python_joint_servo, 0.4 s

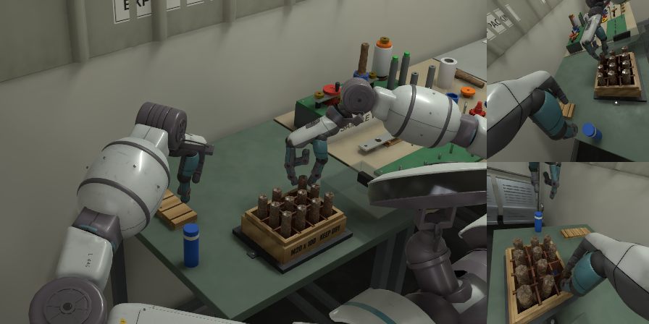R joints 116 63 -66 109 104 -67 3, 708 -212 117, -19 20 -96, 70 71 1, 11, tips 21 34 153, 24 76 155, 9 56 79. L joints 138 51 -80 107 98 -67 5, 742 111 212, 2 -1 -100, -60 80 -2, 34, tips 21 -20 153, 21 -95 155, 9 -54 93. Torso joints 243. Base. Camera -321 857 1126, 64 -54 -55, -63 -78 3
right.servo_j([2.025, 1.105, -1.147, 1.895, 1.812, -1.162, 0.049])
right.gripper.move(0.011)
right.move_thumb(0.021, 0.034, 0.153)
right.move_index(0.024, 0.076, 0.155)
right.move_middle(0.009, 0.056, 0.079)
left.servo_j([2.411, 0.888, -1.404, 1.864, 1.712, -1.164, 0.081])
left.gripper.move(0.034)
left.move_thumb(0.021, -0.020, 0.153)
left.move_index(0.021, -0.095, 0.155)
left.move_middle(0.009, -0.054, 0.093)
torso.move(0.243)
base.move(0.000, 0.000, 0.000)

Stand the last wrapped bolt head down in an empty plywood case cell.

right.servo_j([2.093, 1.114, -1.126, 1.868, 1.894, -1.240, -0.027])
right.gripper.move(0.022)
right.move_thumb(0.022, 0.026, 0.153)
right.move_index(0.023, 0.086, 0.155)
right.move_middle(0.009, 0.054, 0.083)
left.servo_j([2.369, 0.982, -1.476, 2.015, 1.539, -1.051, 0.285])
